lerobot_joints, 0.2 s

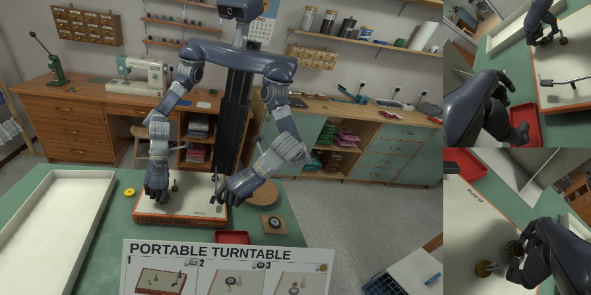R joints 15 48 -50 77 32 -72 7, 595 -33 64, 0 0 -100, 87 50 0, 13, tips 17 27 107, 17 67 108, 7 43 74, -9 40 66, -21 39 60. L joints 40 58 -46 80 65 -87 -30, 570 209 152, 0 -1 -100, -65 76 -1, 39, tips 15 -10 115, 15 -84 116, 6 -43 74, -10 -40 66, -21 -39 60. Torso joints 570. Base. Camera 1001 256 634, -80 -21 -56, -35 93 14
{"right_j1.pos": 14.7, "right_j2.pos": 48.3, "right_j3.pos": -49.7, "right_j4.pos": 76.8, "right_j5.pos": 32.4, "right_j6.pos": -71.7, "right_j7.pos": 6.9, "right_grip.pos": 14, "right_thumb_x.pos": 17.2, "right_thumb_y.pos": 27.0, "right_thumb_z.pos": 106.7, "right_index_x.pos": 17.2, "right_index_y.pos": 67.4, "right_index_z.pos": 108.1, "right_middle_x.pos": 6.7, "right_middle_y.pos": 43.1, "right_middle_z.pos": 73.7, "right_ring_x.pos": -9.5, "right_ring_y.pos": 40.3, "right_ring_z.pos": 66.0, "right_little_x.pos": -21.4, "right_little_y.pos": 39.2, "right_little_z.pos": 59.8, "left_j1.pos": 40.3, "left_j2.pos": 58.4, "left_j3.pos": -46.3, "left_j4.pos": 79.7, "left_j5.pos": 65.4, "left_j6.pos": -87.3, "left_j7.pos": -30.3, "left_grip.pos": 41, "left_thumb_x.pos": 14.9, "left_thumb_y.pos": -9.5, "left_thumb_z.pos": 114.7, "left_index_x.pos": 15.3, "left_index_y.pos": -84.2, "left_index_z.pos": 115.6, "left_middle_x.pos": 6.4, "left_middle_y.pos": -43.5, "left_middle_z.pos": 74.4, "left_ring_x.pos": -10.0, "left_ring_y.pos": -40.1, "left_ring_z.pos": 65.9, "left_little_x.pos": -21.1, "left_little_y.pos": -39.1, "left_little_z.pos": 59.7, "t1.pos": 570.5, "forward.pos": 0.0, "left.pos": 0.0, "turn_left.pos": 0.0}

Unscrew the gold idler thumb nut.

{"right_j1.pos": 7.6, "right_j2.pos": 46.8, "right_j3.pos": -48.7, "right_j4.pos": 78.5, "right_j5.pos": 11.6, "right_j6.pos": -80.8, "right_j7.pos": 39.1, "right_grip.pos": 14, "right_thumb_x.pos": 17.6, "right_thumb_y.pos": 27.2, "right_thumb_z.pos": 106.9, "right_index_x.pos": 17.2, "right_index_y.pos": 67.4, "right_index_z.pos": 108.0, "right_middle_x.pos": 6.7, "right_middle_y.pos": 43.4, "right_middle_z.pos": 73.0, "right_ring_x.pos": -9.5, "right_ring_y.pos": 40.3, "right_ring_z.pos": 66.1, "right_little_x.pos": -21.2, "right_little_y.pos": 39.2, "right_little_z.pos": 59.9, "left_j1.pos": 40.3, "left_j2.pos": 58.4, "left_j3.pos": -46.3, "left_j4.pos": 79.7, "left_j5.pos": 65.4, "left_j6.pos": -87.3, "left_j7.pos": -30.4, "left_grip.pos": 41, "left_thumb_x.pos": 14.9, "left_thumb_y.pos": -9.4, "left_thumb_z.pos": 114.7, "left_index_x.pos": 15.3, "left_index_y.pos": -84.2, "left_index_z.pos": 115.6, "left_middle_x.pos": 6.3, "left_middle_y.pos": -43.7, "left_middle_z.pos": 73.8, "left_ring_x.pos": -10.4, "left_ring_y.pos": -40.2, "left_ring_z.pos": 66.2, "left_little_x.pos": -20.8, "left_little_y.pos": -39.1, "left_little_z.pos": 59.8, "t1.pos": 570.5, "forward.pos": -0.1, "left.pos": 0.0, "turn_left.pos": 0.0}
